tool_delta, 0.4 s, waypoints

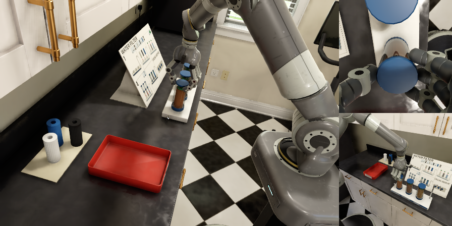R 133 557 966, 0 100 0, 94 0 -34, 54, tips 0 -37 175, 30 27 177, 0 40 178, -30 26 176. Camera 1640, 8 60 79, 99 -14 0

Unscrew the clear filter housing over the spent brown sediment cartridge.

R501502499500500400485t500514497i500498500m500484497r500501500
